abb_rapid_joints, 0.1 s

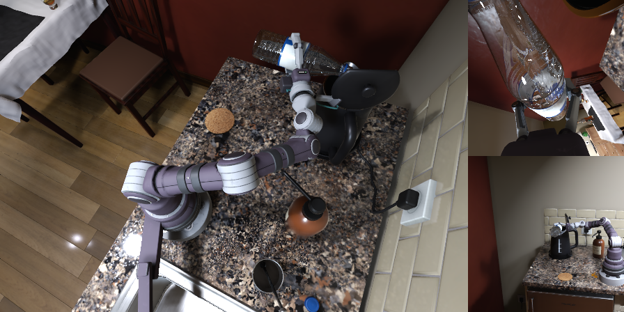R joints 8 65 41 69 -56 25 49, 297 288 261, -6 100 -6, -12 -7 -99, 59. Camera 204 -143 681, -8 40 -91, 100 0 -9
MoveAbsJ [8.4,65.0,41.4,69.3,-55.8,24.6,49.3], vmax, fine, tool0;
g_MoveTo 59.3;

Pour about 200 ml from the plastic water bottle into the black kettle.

MoveAbsJ [8.6,65.5,42.0,68.7,-56.0,24.9,50.2], vmax, fine, tool0;
g_MoveTo 56.9;
